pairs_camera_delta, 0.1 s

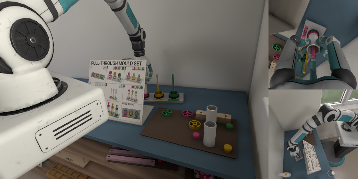R 48 -51 985, 13 90 42, 73 -38 57, 34, tips 0 -24 146, 24 -7 146, 15 20 146, -15 20 145, -24 -7 146. Base. Camera 495, -13 -90 -42

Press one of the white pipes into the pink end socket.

position x=+1 y=+6 z=+3 grip=-15 thumb thumb_x=+0 thumb_y=+12 thumb_z=-5 index index_x=-15 index_y=+7 index_z=-8 middle middle_x=-11 middle_y=-14 middle_z=-8 ring ring_x=+10 ring_y=-12 ring_z=-7 little little_x=+16 little_y=+5 little_z=-8
